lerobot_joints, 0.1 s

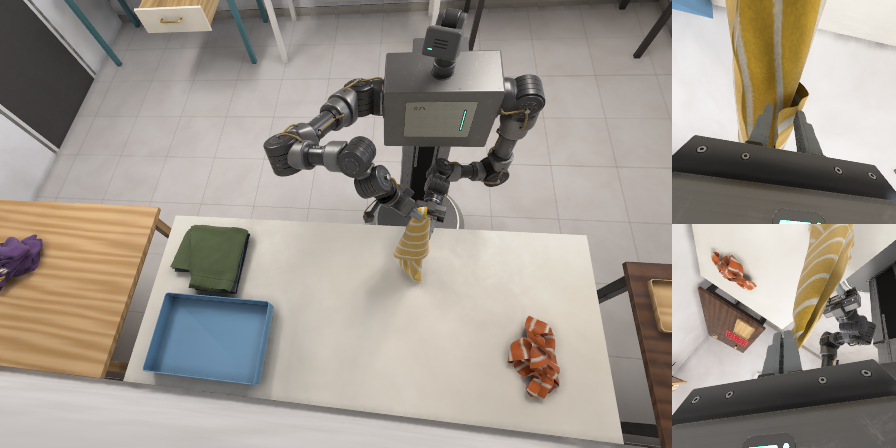R joints 110 32 -76 107 -70 27 42, 486 -65 1280, 1 57 -82, -66 -61 -44, 2. L joints 3 4 -76 117 66 -15 -20, 429 -23 1012, 97 -23 0, 23 97 1, 30. Torso joints 821. Base. Camera 979 -124 2270, -41 -15 -90, -10 99 -12
{"right_j1.pos": 109.7, "right_j2.pos": 31.9, "right_j3.pos": -76.4, "right_j4.pos": 107.3, "right_j5.pos": -70.2, "right_j6.pos": 27.3, "right_j7.pos": 41.8, "right_grip.pos": 2, "left_j1.pos": 3.4, "left_j2.pos": 3.6, "left_j3.pos": -75.5, "left_j4.pos": 117.0, "left_j5.pos": 65.7, "left_j6.pos": -14.6, "left_j7.pos": -20.5, "left_grip.pos": 27, "t1.pos": 820.8, "forward.pos": 0.0, "left.pos": 0.0, "turn_left.pos": 0.0}

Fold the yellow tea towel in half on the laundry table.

{"right_j1.pos": 109.7, "right_j2.pos": 31.9, "right_j3.pos": -76.4, "right_j4.pos": 107.2, "right_j5.pos": -70.2, "right_j6.pos": 27.3, "right_j7.pos": 41.8, "right_grip.pos": 3, "left_j1.pos": 3.4, "left_j2.pos": 3.7, "left_j3.pos": -75.5, "left_j4.pos": 116.8, "left_j5.pos": 65.6, "left_j6.pos": -14.5, "left_j7.pos": -19.8, "left_grip.pos": 21, "t1.pos": 820.8, "forward.pos": -0.1, "left.pos": 0.0, "turn_left.pos": 0.0}
